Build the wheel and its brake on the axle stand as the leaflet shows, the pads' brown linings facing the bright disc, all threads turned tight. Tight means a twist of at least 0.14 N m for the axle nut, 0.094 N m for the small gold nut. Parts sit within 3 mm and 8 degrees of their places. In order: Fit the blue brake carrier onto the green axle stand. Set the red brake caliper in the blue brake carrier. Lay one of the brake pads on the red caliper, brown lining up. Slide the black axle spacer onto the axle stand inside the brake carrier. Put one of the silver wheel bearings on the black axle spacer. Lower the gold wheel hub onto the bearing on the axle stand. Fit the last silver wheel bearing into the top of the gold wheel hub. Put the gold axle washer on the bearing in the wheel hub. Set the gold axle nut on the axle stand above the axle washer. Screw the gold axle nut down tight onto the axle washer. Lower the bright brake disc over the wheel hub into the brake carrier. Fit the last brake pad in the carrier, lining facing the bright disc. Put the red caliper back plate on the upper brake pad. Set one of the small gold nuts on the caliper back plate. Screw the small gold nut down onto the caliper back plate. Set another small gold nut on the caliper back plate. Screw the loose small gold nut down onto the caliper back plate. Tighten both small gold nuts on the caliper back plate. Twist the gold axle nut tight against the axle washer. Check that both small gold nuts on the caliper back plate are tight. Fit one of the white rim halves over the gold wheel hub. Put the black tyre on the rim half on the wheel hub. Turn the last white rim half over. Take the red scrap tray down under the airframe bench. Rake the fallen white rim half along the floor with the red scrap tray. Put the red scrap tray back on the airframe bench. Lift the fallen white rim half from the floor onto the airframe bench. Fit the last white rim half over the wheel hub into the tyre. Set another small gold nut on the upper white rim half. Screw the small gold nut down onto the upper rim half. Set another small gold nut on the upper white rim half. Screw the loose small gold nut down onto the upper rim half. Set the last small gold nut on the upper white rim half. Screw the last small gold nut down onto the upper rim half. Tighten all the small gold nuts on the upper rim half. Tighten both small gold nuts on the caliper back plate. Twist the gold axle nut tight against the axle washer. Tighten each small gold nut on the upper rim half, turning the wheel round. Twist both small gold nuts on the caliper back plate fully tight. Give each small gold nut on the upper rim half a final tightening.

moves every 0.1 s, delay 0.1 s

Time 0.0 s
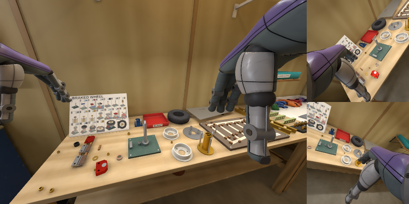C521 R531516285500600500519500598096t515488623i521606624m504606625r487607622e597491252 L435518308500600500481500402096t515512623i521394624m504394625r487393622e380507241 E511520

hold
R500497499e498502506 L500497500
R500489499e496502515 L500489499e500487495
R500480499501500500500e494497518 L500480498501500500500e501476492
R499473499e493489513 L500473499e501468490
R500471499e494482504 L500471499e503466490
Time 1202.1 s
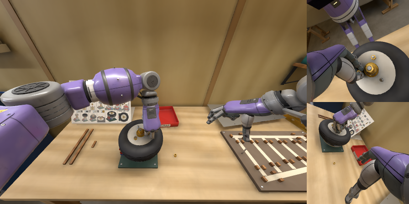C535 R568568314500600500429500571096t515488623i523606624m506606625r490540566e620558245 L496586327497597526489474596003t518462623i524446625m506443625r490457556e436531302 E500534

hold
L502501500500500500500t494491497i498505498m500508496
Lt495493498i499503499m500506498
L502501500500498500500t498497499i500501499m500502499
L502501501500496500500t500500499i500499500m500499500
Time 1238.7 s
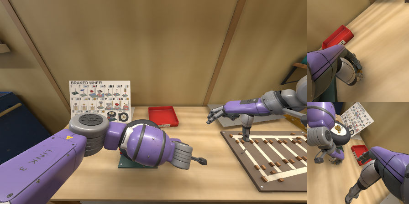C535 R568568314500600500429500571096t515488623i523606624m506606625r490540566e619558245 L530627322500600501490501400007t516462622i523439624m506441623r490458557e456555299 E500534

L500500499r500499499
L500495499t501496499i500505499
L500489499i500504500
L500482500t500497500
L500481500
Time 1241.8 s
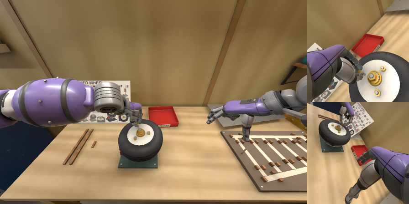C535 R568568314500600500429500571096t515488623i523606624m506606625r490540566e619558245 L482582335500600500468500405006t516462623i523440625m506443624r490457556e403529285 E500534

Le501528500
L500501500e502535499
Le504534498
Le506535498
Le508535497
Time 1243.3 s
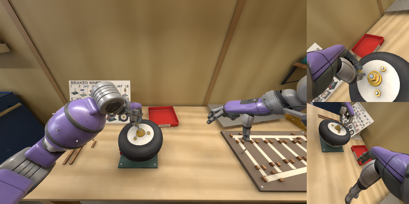C535 R568568314500600500429500571096t515488623i523606624m506606625r490540566e619558245 L482581335500600500468500405006t516462623i523440625m506443624r490457556e417571281 E500534

L501508500500507500500
L500509500500506500500
L500507500
hold
hold
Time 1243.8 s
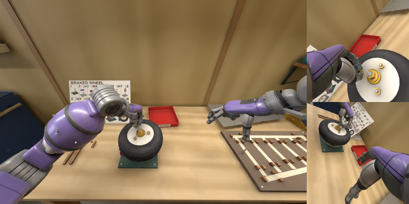C535 R568568314500600500429500571096t515488623i523606624m506606625r490540566e619558245 L483584335500600500461500408006t515462623i523440625m506442625r490457556e415572280 E500534

hold
L500504500
L500506500
L500505500
hold
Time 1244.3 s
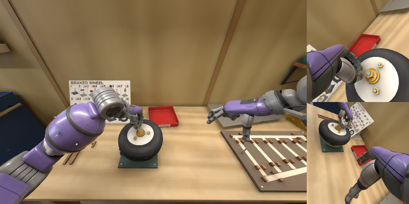C535 R568568314500600500429500571096t515488623i523606624m506606625r490540566e619558245 L483586335500600500461500408006t515462623i523440625m506443625r490457556e415572279 E500534

hold
L499502500t501491497i499506498m500503498
Lt502489497i499507498m500504498
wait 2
Lt501490496
hold
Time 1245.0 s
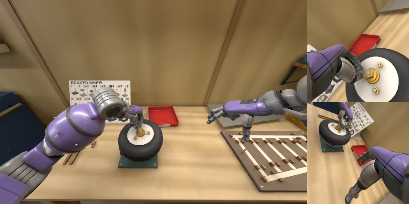C535 R568568314500600500429500571096t515488623i523606624m506606625r490540566e619558245 L483586335500600500461500408005t516461623i524441625m506443624r490457556e415573279 E500534

hold
L501501501500502500500
L502500502500506500500
L504500503500511500500
L505500503500516500500
L506500503500522500500
L507500503500527500500
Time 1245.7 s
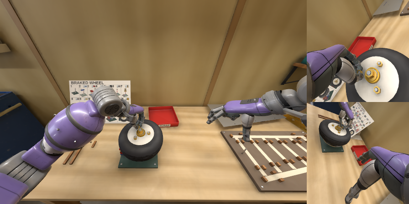C535 R568568314500600500429500571096t515488623i523606624m506606625r490540566e620558245 L484586336500600501449500414005t516463623i523442625m506444624r490457556e415572279 E500534

L509500502500532500500
L510500501499536500500
L512501500499541499500
L512501499500543499500
L512500497500546500500
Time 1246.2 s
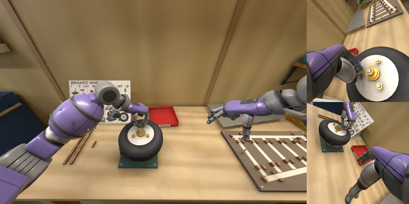C535 R568568314500600500429500571096t515488623i523606624m506606625r490540566e620558245 L487586336499600500410499457005t516463623i523442625m506444624r490457556e416568283 E500534

L512501496500547500500
L512501495499547500500
L511500493499547500500
L510500491500546500500
L508501491500545500500e527474518
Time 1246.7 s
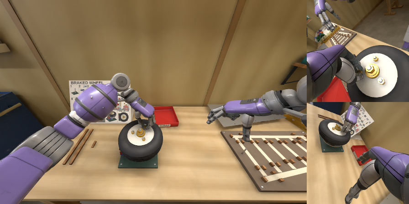C535 R568568314500600500429500571096t515488623i523606624m506606625r490540566e620558245 L493586334500600500407500538005t516463623i523442625m506444624r490457556e429561293 E500534

L506501491500542501500e521467517
L504500491500539501500e520467515
L503500491499535500500e519473511
L502500492499531500500e517477508
L501500493500525500500t501487496e514483506
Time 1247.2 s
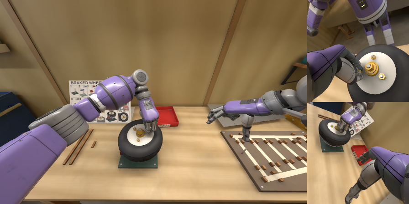C535 R568568314500600500429500571096t515488623i523606624m506606625r490540566e619558245 L495586330500600500456500590005t516463623i523442625m506444624r490457556e441547300 E500534

L501500494500520501500e511486503
L500500495500514501500e507489502
L500501497500509500500e504493501
hold
hold
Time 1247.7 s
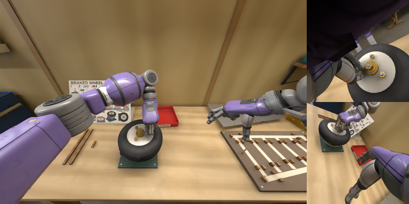C535 R568568314500600500429500571096t515488623i523606624m506606625r490540566e619558245 L496586328500600500487500599005t516463623i523442625m506444624r490457556e446540302 E500534

hold
L500500499500498501500t500494498i499502499m500501500
L500500498501496501500t500501500i500501500m500501500e494495500
L500500498505493501500i500499500m500499500
L499500497509488502500t500501500i500498500m500498500e478492498
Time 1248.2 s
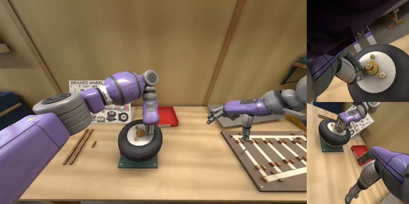C535 R568568314500600500429500571096t515488623i523606624m506606625r490540566e619558245 L496586328500600501484499599007t516465624i523441625m506444624r490457556e445539302 E500534

L500500498511472504500t500501500i500497500m500497500
L501499498511455505500i500498500
L501498499510445507500m500498500
L502498499508444507500m500499500
L502498500505444505500i500501500
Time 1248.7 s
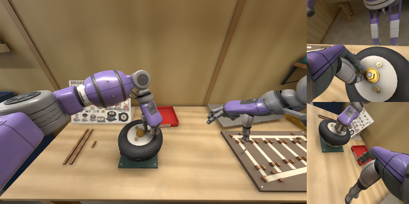C535 R568568314500600500429500571096t515488623i523606624m506606625r490540566e620558245 L496586328482597514428477566012t516466624i523438625m506440624r490457556e430537300 E500534

L501498501502444502500
L500499502501444500500e479493492
L500500502501444499500m500502499
L500501502500444499500
L499501502500445499500
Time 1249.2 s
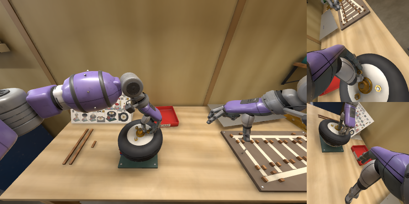C535 R568567314500600500429500571096t515488623i523606624m506606625r490540566e619558245 L496585327474596494407473475012t516466624i523439625m506440624r490457556e419533295 E500534

L499502502500443499500e496492498
L498502501500443500500
L499502500500443500500
L499503500500447500500
L499502500501465500500
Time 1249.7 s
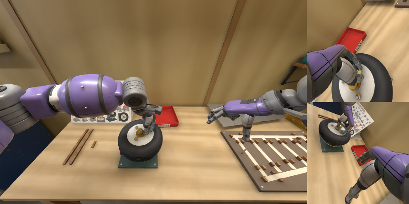C535 R568568314500600500429500571096t515488623i523606624m506606625r490540566e619558245 L496586327492597475471474408011t516466624i524439625m506441624r490457556e419531295 E500534

hold
L500500500500498500500m500501500
hold
L500500500499499500500i500499500
L500500501499494500500
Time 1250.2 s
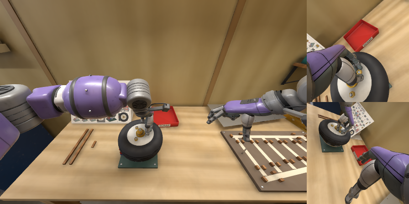C535 R568568314500600500429500571096t515488623i523606624m506606625r490540566e619558245 L496586327497597475490475404011t516466624i523439625m506441624r490457556e421531297 E500534

L499500502500489500500e504497502
L499500502501491500500
hold
hold
L500500500500502500500t499501500i500501500m500500501r500503511
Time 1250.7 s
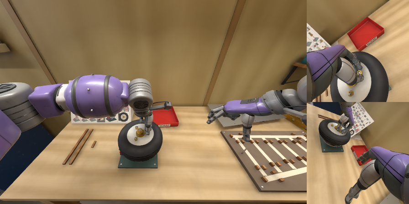C535 R568567314500600500429500571096t515488623i523606624m506606625r490540566e619558245 L496586328500597475502475403012t516467624i523439625m506441624r490457556e422530297 E500534

L500500500499503500500i500504500m500502501
L500500500499504500500t499501500m500503501
L501500500500505500500i500504500m500504500
L501500500500508500500i500499500m500504500
L501500500500514500500t500498500i500501500m500501500
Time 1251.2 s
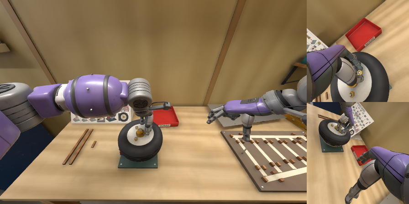C535 R568568314500600500429500571096t515488623i523606624m506606625r490540566e619558245 L496586328498597474495474403010t515468624i524442625m506444625r490460566e422530297 E500534

L501500499500530500500t501493499i499503499m500502499r500500498
L501500499500546500500t501493498m500502498r500500497e488500494
L501501499500555500500t500495499r500500497
L501500499500556500500t500495498i500504498m500503498r500500497
L501501498499557500500t500494498i499506498r500500497
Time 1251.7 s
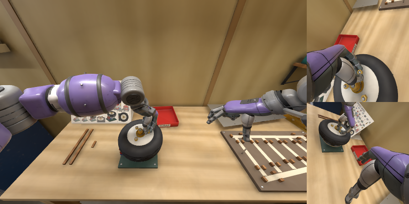C535 R568568314500600500429500571096t515488623i523606624m506606625r490540566e619558245 L496586328482597481435474429007t516466624i523441625m506446624r490460563e418531295 E500534

L501501498499556500500t500493498m500503499r500500497
L500500498500557500500t500492498i499507498r500500497e510505505
L499500497500557500500t500490497i499508497m500504498r500499497
L499500498500557500500r500499497
L498501498500556501500t501490497i498510497m500505498
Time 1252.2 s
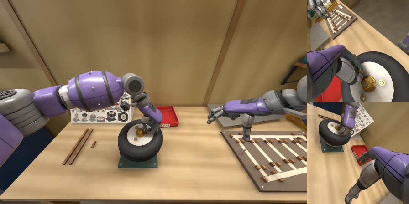C535 R568568314500600500429500571096t515488623i523606624m506606625r490540566e619558245 L496586328475597505405474517006t515464623i524441625m506446624r490459558e421534296 E500534

L497501498500556501500r500499498e524500508
L497501498500556501500
L496501499500555501500r500499499
L496501500500552501500
L496500501500533501500e514496504
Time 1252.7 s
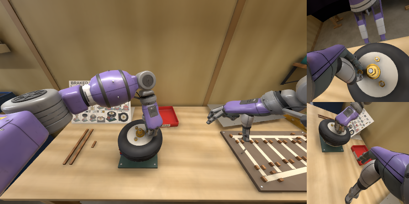C535 R568568314500600500429500571096t515488623i523606624m506606625r490540566e619558245 L496586328491597524463474589005t514464623i524442626m506446624r490458556e433536301 E500534

L497500501500513501500
hold
L497501502501500501500
hold
Lt502489497i498510497r500499500
Lt502492498i499508498m500503499
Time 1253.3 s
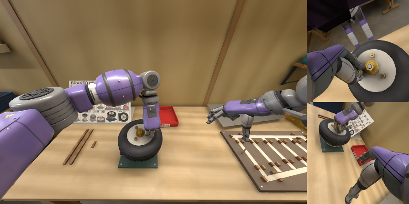C535 R568568314500600500429500571096t515488623i523606624m506606625r490540566e619558245 L496586328496597525482475595005t514464623i524442626m506447624r490458556e437535302 E500534

L497500502501498501500t501497499i500503499m500501500r499500500
L498500502501496501500t500501500i500499500m500499500r500501500
L498501501501493501500i499498500m500499500
L498500501501487501500t500502500i499498500m500498500
L499500502501470501500t500502500i500497500m500498500
